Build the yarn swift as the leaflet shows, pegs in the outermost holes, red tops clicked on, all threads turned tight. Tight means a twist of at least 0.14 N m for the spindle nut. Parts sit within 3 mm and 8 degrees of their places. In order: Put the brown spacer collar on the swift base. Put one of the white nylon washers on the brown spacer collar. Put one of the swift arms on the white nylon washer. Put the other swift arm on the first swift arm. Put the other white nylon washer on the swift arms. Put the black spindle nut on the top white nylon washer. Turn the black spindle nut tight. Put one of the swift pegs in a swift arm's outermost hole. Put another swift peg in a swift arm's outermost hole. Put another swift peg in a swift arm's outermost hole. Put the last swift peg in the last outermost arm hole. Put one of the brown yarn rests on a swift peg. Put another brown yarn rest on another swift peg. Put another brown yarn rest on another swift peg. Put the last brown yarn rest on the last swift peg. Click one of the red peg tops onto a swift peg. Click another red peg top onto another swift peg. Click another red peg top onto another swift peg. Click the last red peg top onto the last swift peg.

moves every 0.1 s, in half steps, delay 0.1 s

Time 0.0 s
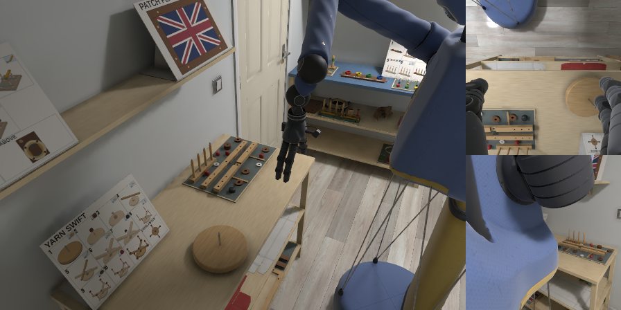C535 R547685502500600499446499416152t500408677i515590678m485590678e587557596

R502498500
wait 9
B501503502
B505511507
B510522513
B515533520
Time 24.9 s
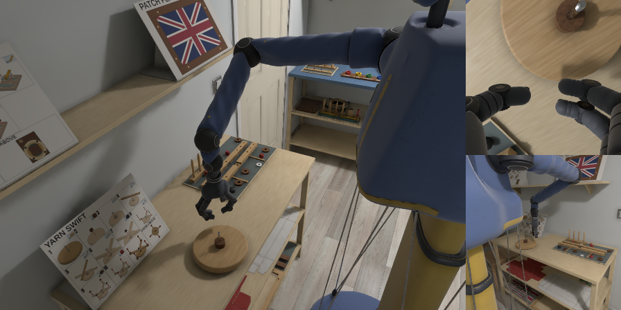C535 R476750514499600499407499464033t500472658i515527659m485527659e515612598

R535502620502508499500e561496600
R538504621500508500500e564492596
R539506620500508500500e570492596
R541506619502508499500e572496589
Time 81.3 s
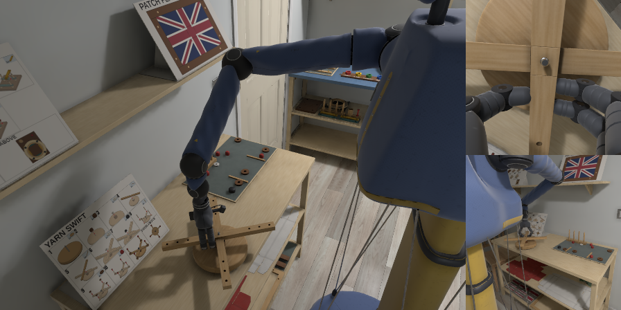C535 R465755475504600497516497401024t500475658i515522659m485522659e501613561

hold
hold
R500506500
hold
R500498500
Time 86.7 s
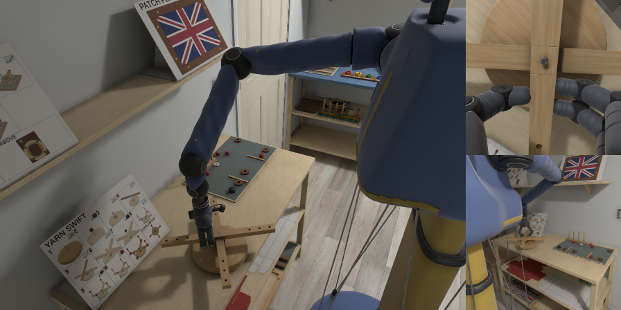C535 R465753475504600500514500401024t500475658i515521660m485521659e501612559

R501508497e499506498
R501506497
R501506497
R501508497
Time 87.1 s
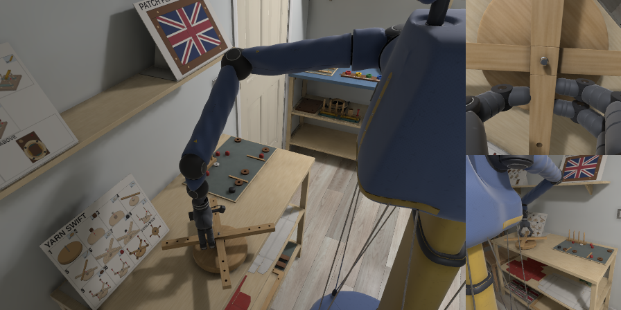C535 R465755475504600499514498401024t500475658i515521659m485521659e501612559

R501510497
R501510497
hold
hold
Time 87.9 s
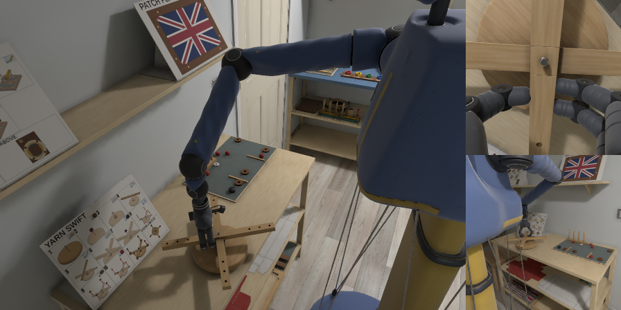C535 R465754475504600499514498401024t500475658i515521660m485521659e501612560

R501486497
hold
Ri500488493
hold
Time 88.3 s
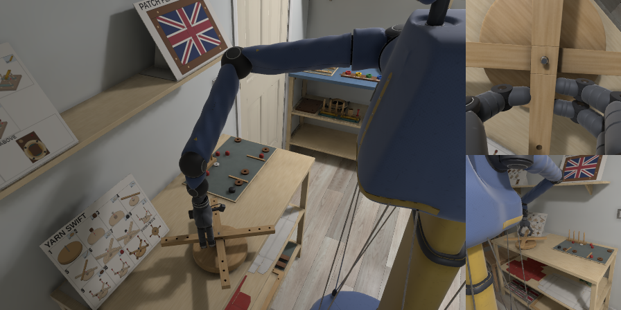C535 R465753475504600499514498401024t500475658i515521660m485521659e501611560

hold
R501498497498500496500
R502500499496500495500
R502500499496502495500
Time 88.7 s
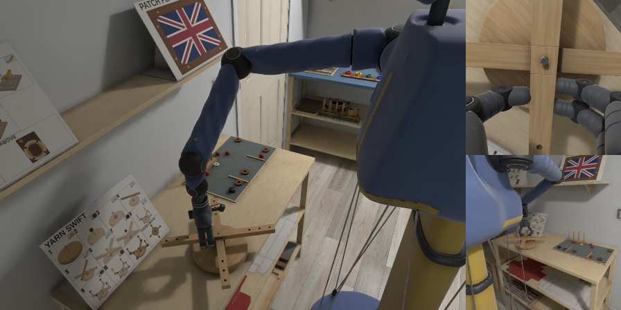C535 R465753475506600497514496401024t500475658i515521660m485521659e501612561

R502502499498502496500
R501500497498500496500
R501500497
R501500497
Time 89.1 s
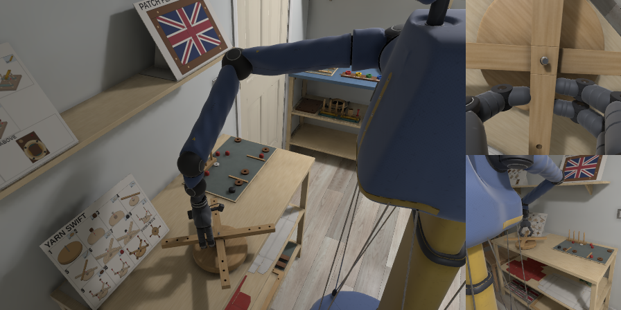C535 R465754475508600496514495401024t500475658i515521660m485521659e502613562

R501502497
R501502497
R502504499
R502506499
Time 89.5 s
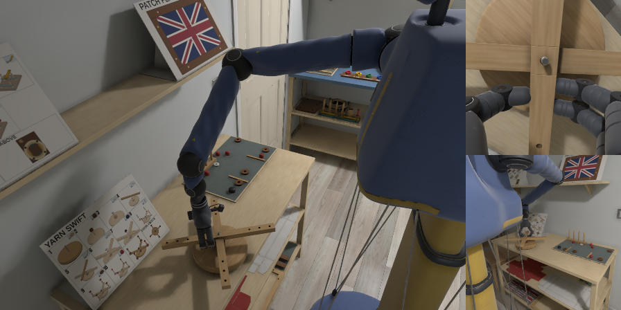C535 R465755475508600496514495401024t500475658i515521659m485521659e502613561

R501508497
R501506497
hold
hold
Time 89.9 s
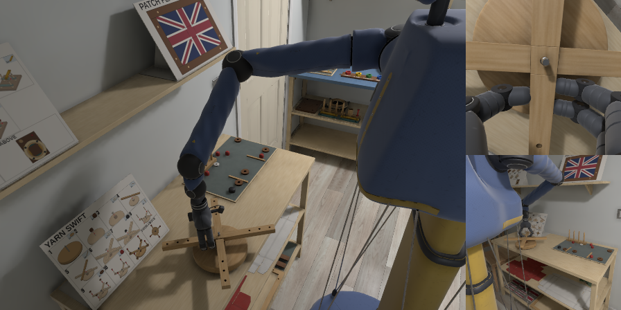C535 R465757475507600496514495401024t500475658i515521660m485521659e502615561

R501498497
Rm500489496
hold
Rt500512494i500490495m500491497
Rt500504498i500497499m500497499
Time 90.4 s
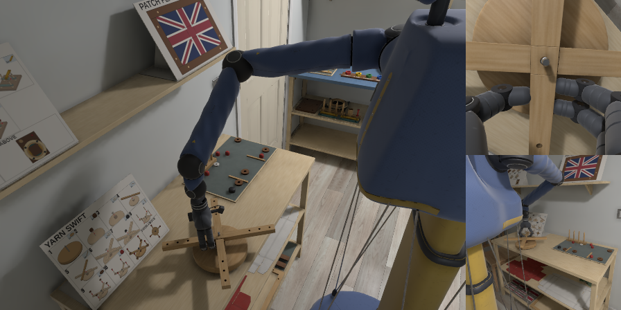C535 R465757475507600496514495401024t500475658i515521660m485522660e502615561

Rt500499500i500501500m500501500
Rt500498500i500502500m500502500
Rt500497500i500503500m500503500
Rt500496500i500504499m500504499
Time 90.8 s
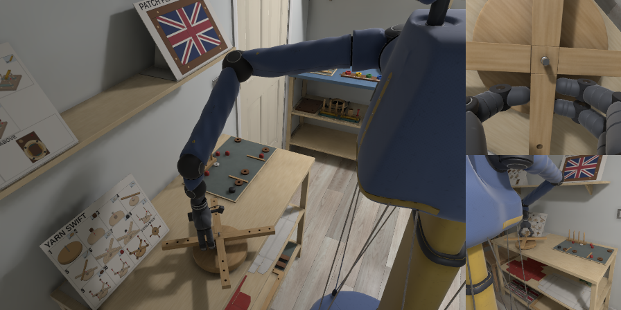C535 R465757475508600496514495401029t500473658i515524660m485524660e502615561

R502500499501500502500t500495501i500505500m500505500
Rt500498500
hold
hold
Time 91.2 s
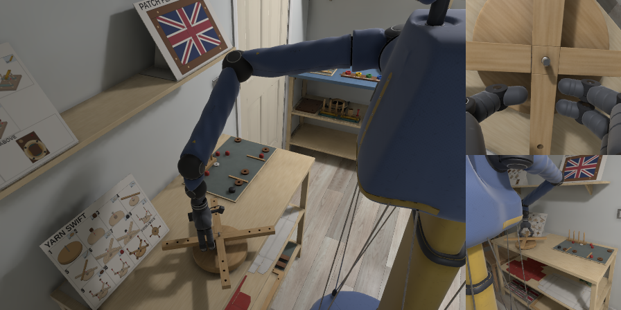C535 R465757475507600496514495401037t500469658i515529660m485529660e502615561

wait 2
R501478497
R501458502t500501500e500472509
R500448526e501462528
R503454557500502500500e507464551
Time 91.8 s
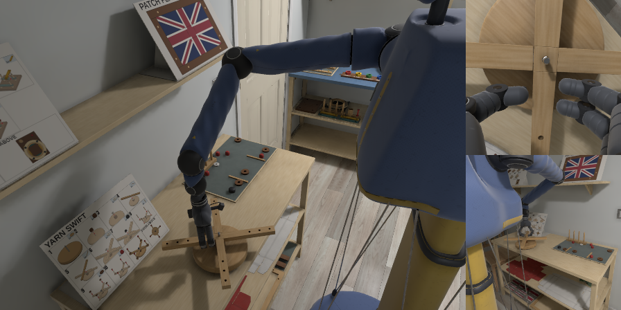C535 R465749479506600496514495401036t500470658i515529660m485529660e502609564

R504470594500506500500e522474584
R500478620501508502500e526478595
R503492632502510499500e535488600
R506498633502512499500e538492597
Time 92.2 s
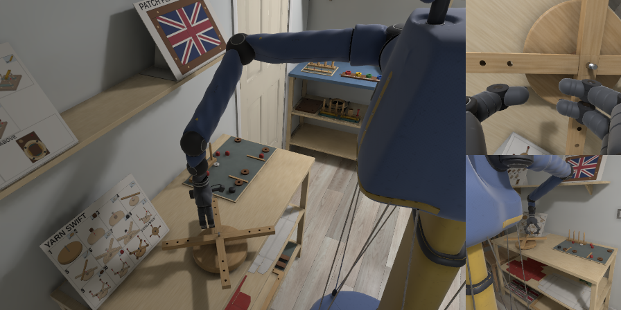C535 R465746500506600496509496400036t500470658i515529660m485529660e508604584

R502498630503512501500e539490590
R502504630503512501500e541492585
R501504628503512501500e545498583
R501504628503514501500e548494580
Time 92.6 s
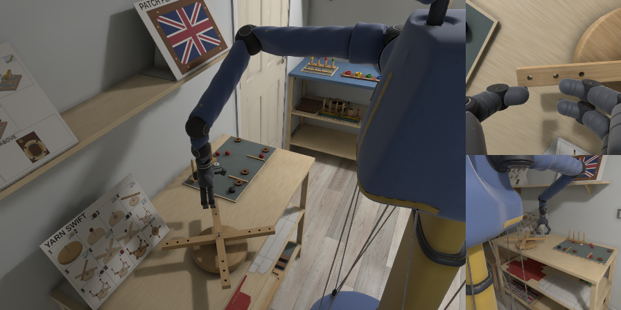C535 R465747532504600497499497400036t500470658i515529660m485529660e517601603

R506510628503514501500e551500578
R503508632503514503500e552496573
R503510632503514503500e552500569
R502510630503514501500e551502563
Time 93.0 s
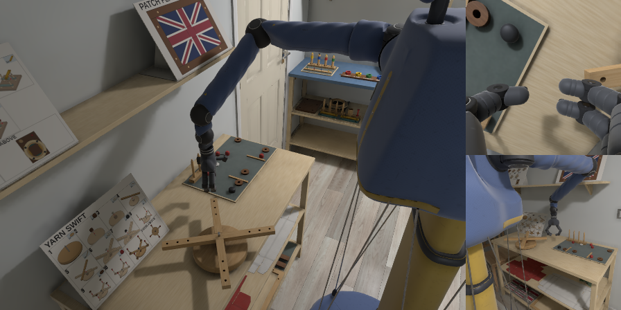C535 R466750559503600498488498401036t500470658i515529660m485529660e528600619

R502510630501514502500e553506562
R502512630501514502500e547506554
R504516629503514503500
R503514627503512503500
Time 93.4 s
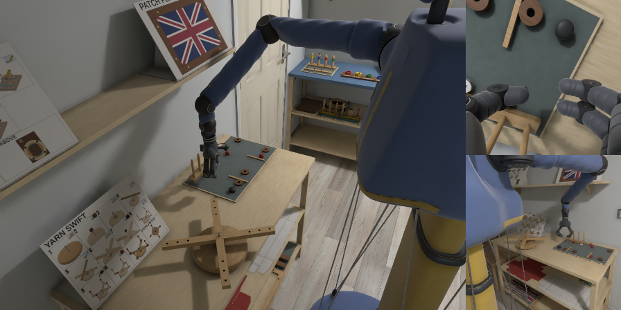C535 R466753584502600498480499402036t500470658i515529660m485529660e539601631

R503518627503510503500e540512537
R503520623501510502500e535512530
R503520606501508502500
R504520588503506501500e529534520
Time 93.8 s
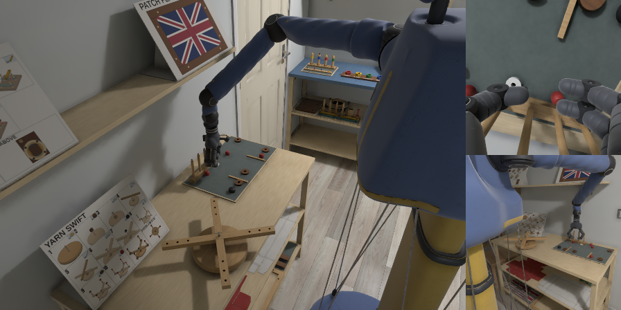C535 R467758612501600499473499404036t500470658i515529660m485529660e548603638

R502516556e523540514
R503514531503502501500e517536508
R501508513e504522500
Re498508496
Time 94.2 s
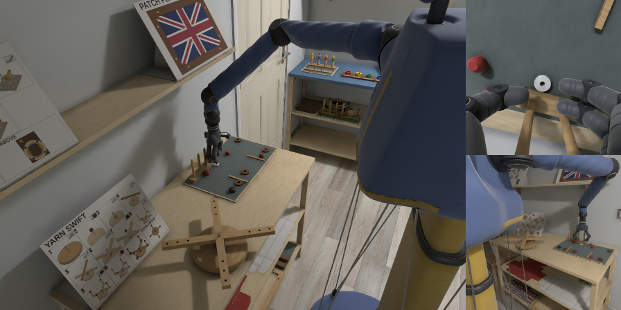C535 R467761619501600500471500404036t500470658i515529660m485529660e551609640

R501494497501500502500
hold
R501500497
R501518497
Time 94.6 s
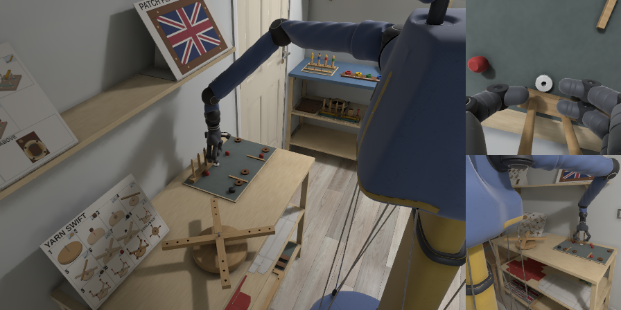C535 R467761619500600500471500404036t500470658i515529660m485529660e552608641

R503536497
R505544496
R501536497
R503528497
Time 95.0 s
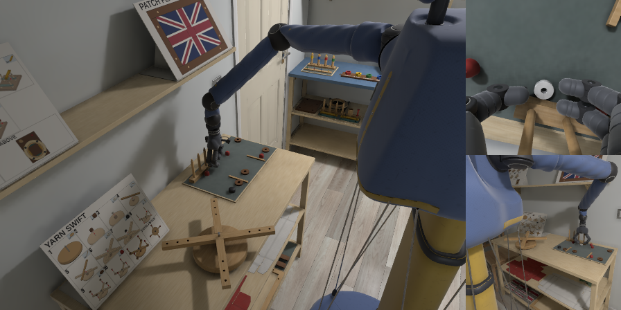C535 R467770618500600500471500404036t500470658i515529660m485529660e550614638

R501516497
R502508499
Rt500504500i500496500m500496500
R504500498t500505500i500495500m500495500
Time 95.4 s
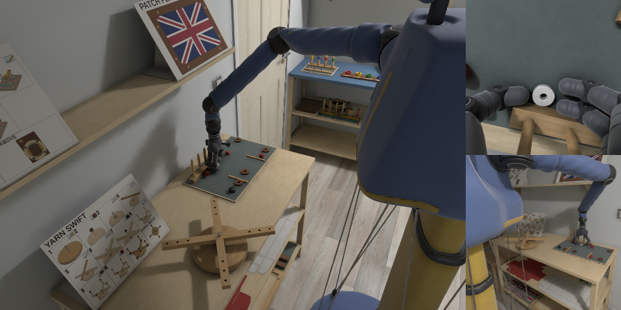C535 R467772619500600500471500404035t500471658i515528660m485528660e550616638

hold
Rt500503500i500495500m500496500
Ri500496500m500496500
Rt500502501i500496501m500496501
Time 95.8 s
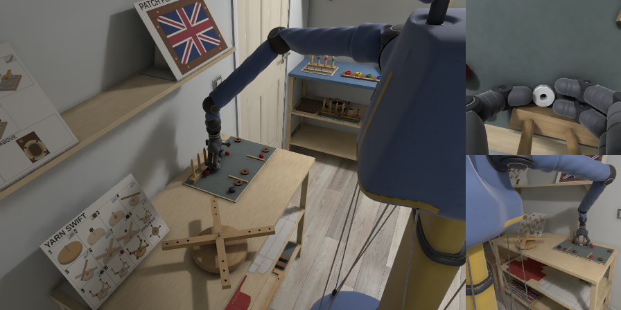C535 R467772619500600500471500404025t500475658i515522660m485523659e550616638

Rt500503501i500496501m500496501
Rt500503500i500496500m500496500
Rt500498500i500495500m500501500
Ri500495500
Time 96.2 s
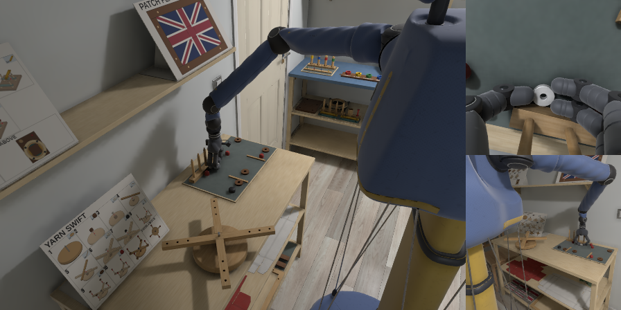C535 R467772619500600500471500404020t500476659i515517660m485521660e550616638

Ri500495500
Ri500495500
Ri500495500
Rt500503500i500500499m500499500
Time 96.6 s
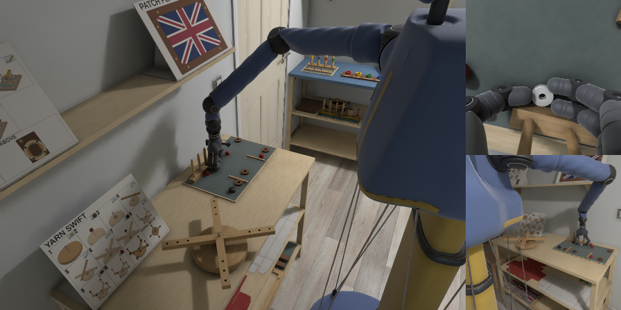C535 R467772618500600500471500404020t500474659i515513660m485522660e550616638

Rt500505499i500500499m500498499
Rt500506498i500499499m500497499
hold
Rt500504499i500496499
hold
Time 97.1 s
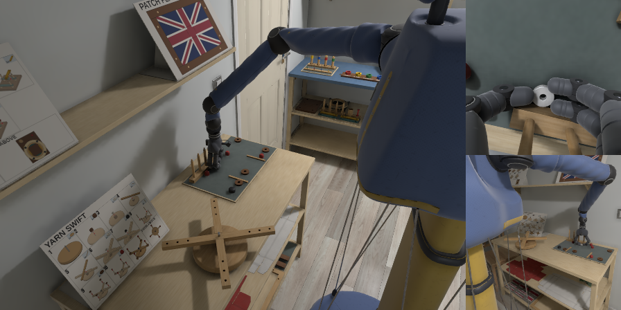C535 R467772619500600500471500404018t500477658i515514660m485521659e550616638

hold
R503492497
R503482497
R502470490e496484500
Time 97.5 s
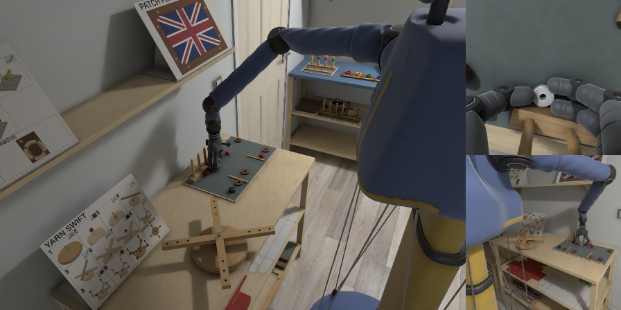C535 R467771618500600500471500404018t500477658i515514660m485521660e550615638

R502460480
R503454451
R506454423
R507454396e481484486
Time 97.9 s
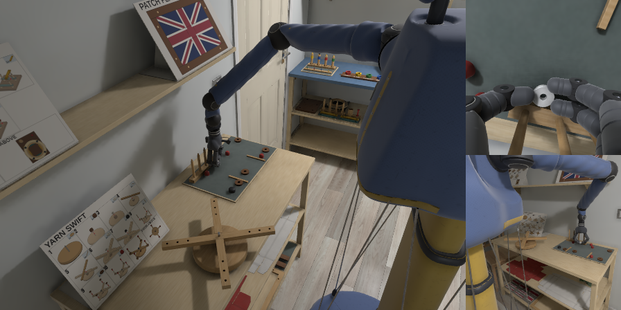C535 R468763610499600500471500404018t500477658i515514660m485521660e550610639

R508456383e471484478
R509460376e463490470
R508462374e461494467
R509464372e460498463
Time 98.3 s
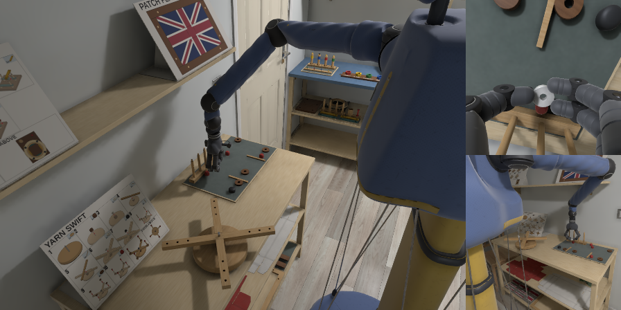C535 R469755585499600500471500404018t500477658i515514660m485521660e544606634

R510468373e458502459
R511470371e453502453
R510470373e452500449
R509470370
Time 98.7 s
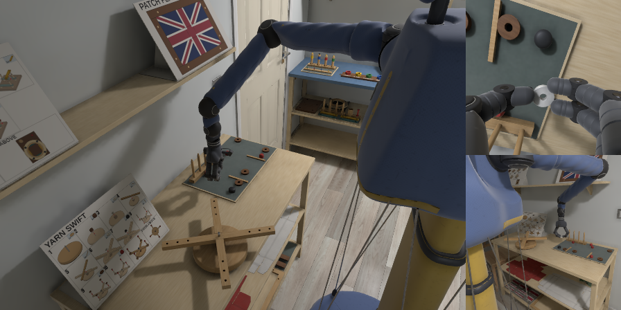C535 R470750562499600500471500404018t500477658i515514660m485521660e535605625

R509472370
R511474371e446504432
R509474372
R509474372
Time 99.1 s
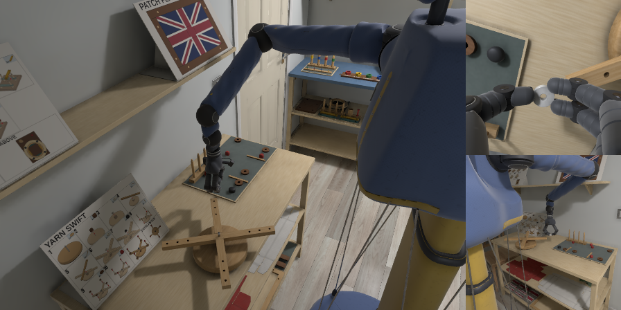C535 R472743532499600500471500404018t500477658i515514660m485521660e524605612

R511478371
R509480372e449504413
R509480370
R509480370
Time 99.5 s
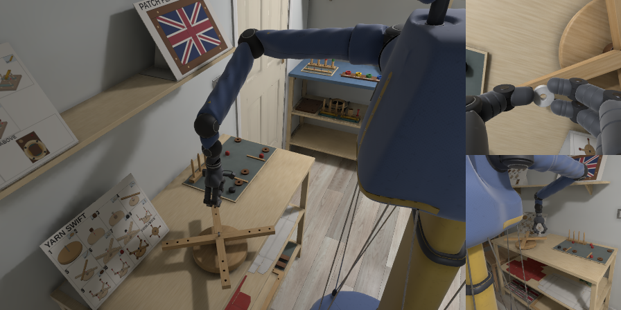C535 R473740509500600500471500404018t500477658i515514660m485521660e513606595

R511484371
R509488387e464512409
R508496409e473510422
R507502436e482512444
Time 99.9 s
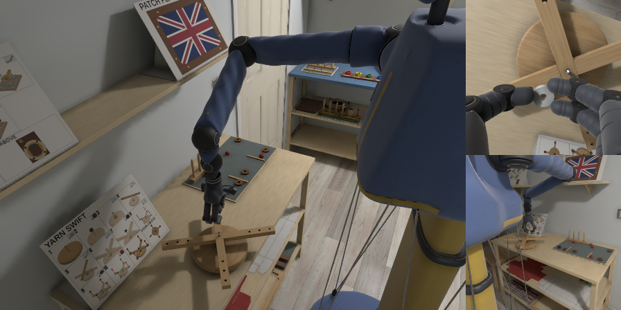C535 R475737482500600500471500404018t500477658i515514660m485521660e505608576

R505508461
R503504481
hold
hold
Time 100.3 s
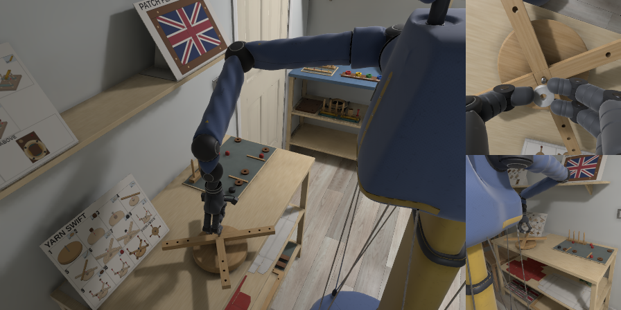C535 R475739477500600500471500404018t500477658i515514660m485521660e504610572

Ri500496497
R501500497
R505514496500500496500
R509526496500500491500
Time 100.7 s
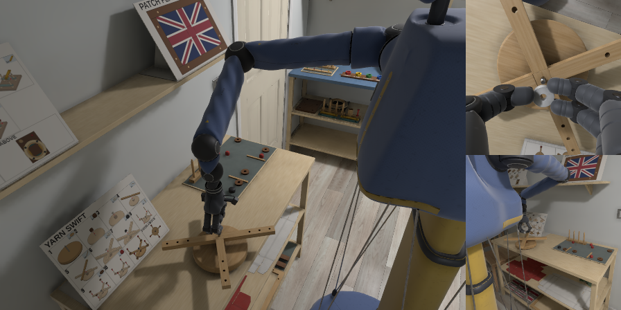C535 R476740477501600499471500404017t500477658i515514660m485521660e504611572

R510530498
R508526499
R505518498
R501510497
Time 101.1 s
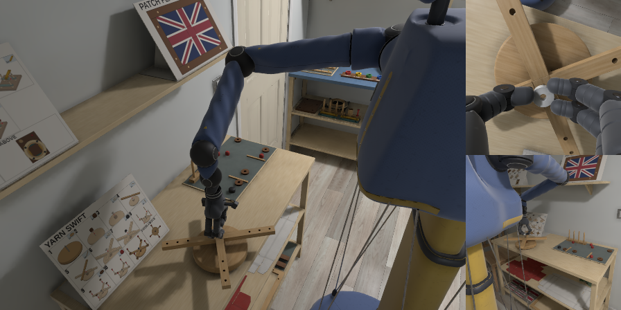C535 R477746477504600499471501404017t500477658i515514660m485521660e505615571

R499502498
hold
hold
R499502498
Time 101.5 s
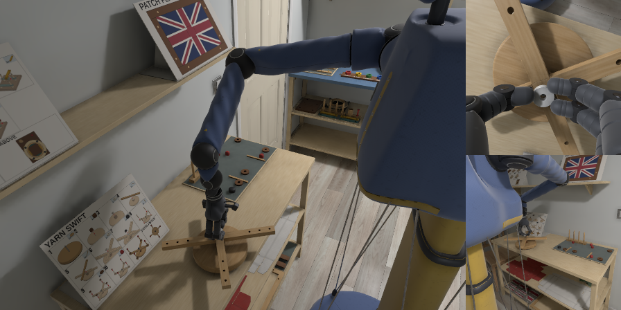C535 R477746477504600499471501404017t500477658i515514660m485521660e505616571

R499504498
R497508497
R497508497
R499512498
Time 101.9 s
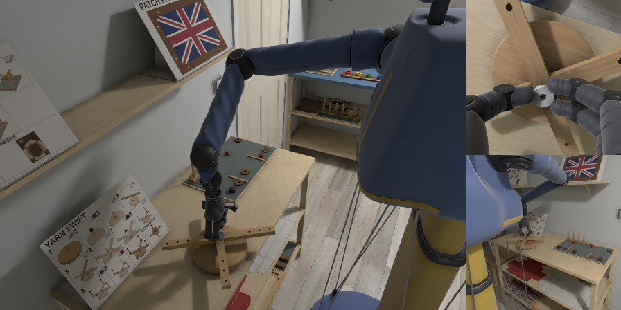C535 R476748477504600499471501404018t500477658i515514660m485521659e505617570

R501516497
R501516497
R501512497t500503499m500498500
R502510499
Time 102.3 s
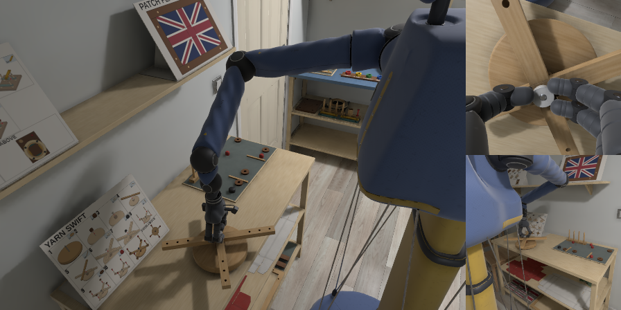C535 R476750477504600499471501404018t500477658i515514659m485520659e505619570

R502512499i500496499
hold
hold
hold
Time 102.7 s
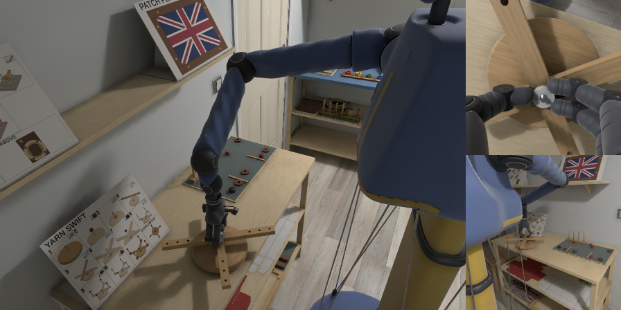C535 R476752477504600499471501404018t500477659i515513659m485520660e505620570

hold
hold
Rt500502499i500498499m500499500
Rt500500499i500499500m500499500
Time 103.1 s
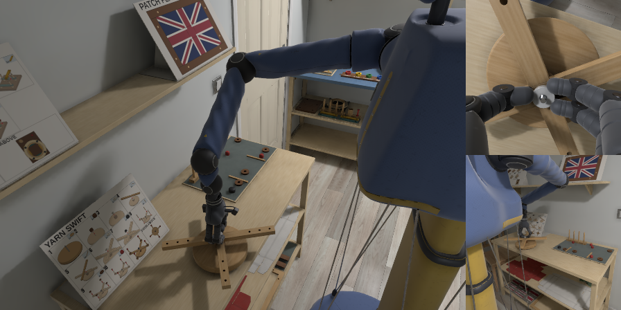C535 R476752477504600499471500404018t500476659i515513659m485521660e505620570

Rt500498500i500501500m500501500
Rt500497500i500503500m500503500
Rt500496500i500505500m500505500
Rt500495500i500511500m500507500
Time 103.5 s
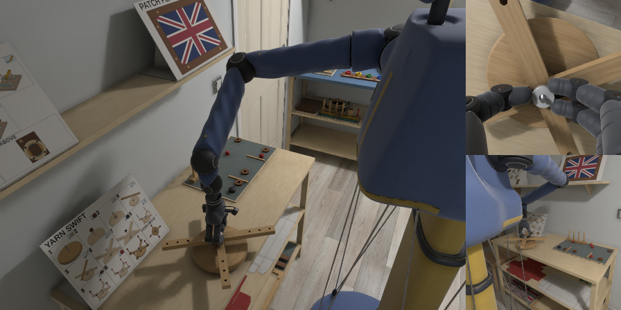C535 R476752477504600499471500404023t500474659i515516659m485522660e505620570

Rt500497500i500511500m500507500
Ri500507501m500506501
hold
Rt500501500m500503501
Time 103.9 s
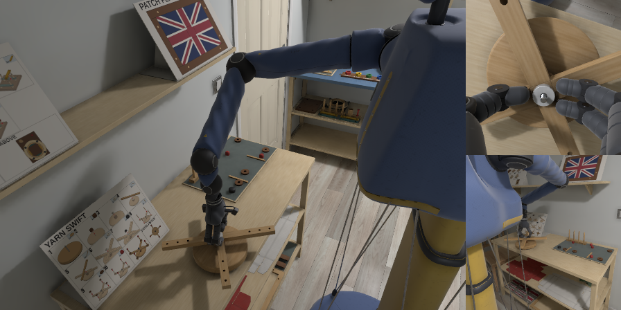C535 R476752477504600499471500404034t500471659i515525660m485529660e505620570

Rt500502500
Rm500502501
Rm500501501
Rt500501500
hold
R501488497m500500502e497490499
R501470497e496478502
R503462516t500494500i500506500m500504500e501472523
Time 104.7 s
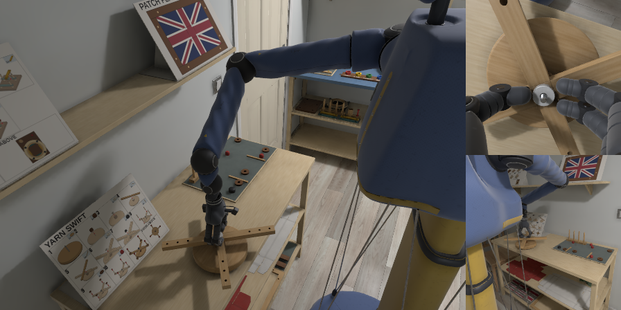C535 R476750477504600499471500404032t500473659i515525660m485529661e505617570

R510472552500496500500m500502499e513476555
R511486591500492500500e525482583
R514496616500488500500e536484598
R516506626500484500500e544486605
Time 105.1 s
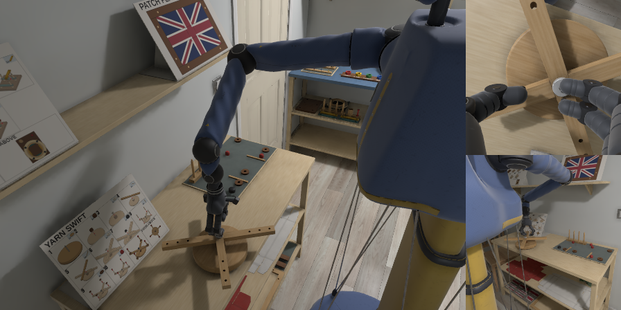C535 R478746494503600499476500403042t500467659i515531660m485531660e509612585

R517510628498480501500e548484604
R517512628501478502500e550484598
R516512626501478502500e551482591
R517516628501478502500e558488593
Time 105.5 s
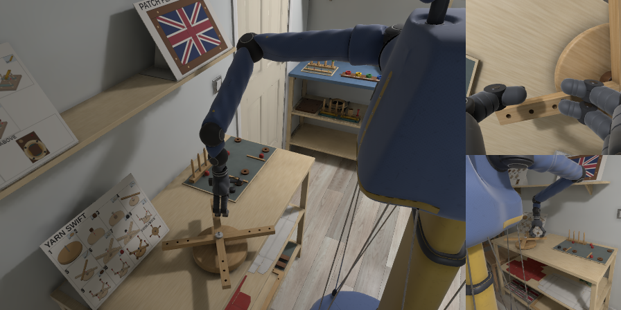C535 R481748518502600500489500401042t500467658i515531660m485531660e520608606

R516518626500478500500e561490589
R515518629500478500500e563492584
R516522626501480502500e562490578
R516524615501484502500e557494567
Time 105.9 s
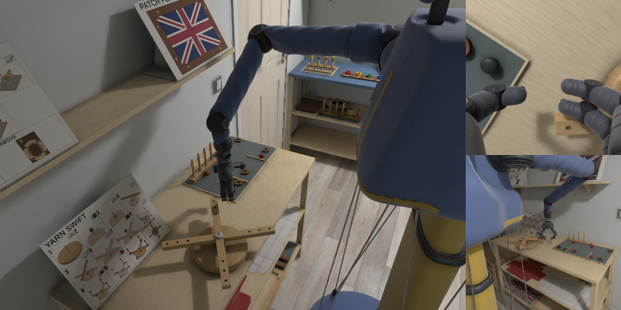C535 R485753548501600499507499400042t500467658i515531660m485531660e533606623

R513524595501488502500e549502553
R510522568501492502500e535506535
R507520541
R504516520500498500500
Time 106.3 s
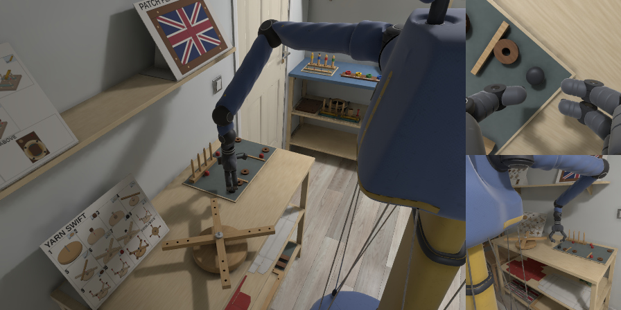C535 R487759564500600500514500401042t500467658i515531660m485531660e541606631

hold
hold
hold
hold
